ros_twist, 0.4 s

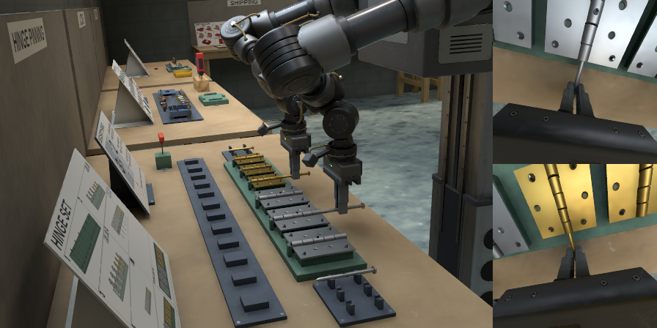R 315 -175 36, 0 0 -100, 5 -100 0, 5. L 274 87 37, 0 0 -100, 6 -100 0, 7. Base. Camera 652 1135 514, -14 -94 -31, -98 17 -6

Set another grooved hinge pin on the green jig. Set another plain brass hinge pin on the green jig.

right_twist: {linear: {x: 0.022, y: 0.001, z: 0.002}, angular: {x: 0.00, y: 0.00, z: 0.00}}
right_gripper: {position: 0.000}
left_twist: {linear: {x: 0.035, y: 0.003, z: -0.001}, angular: {x: 0.00, y: 0.00, z: 0.00}}
left_gripper: {position: 0.000}
cmd_vel: {linear: {x: 0.000, y: 0.000}, angular: {z: 0.000}}
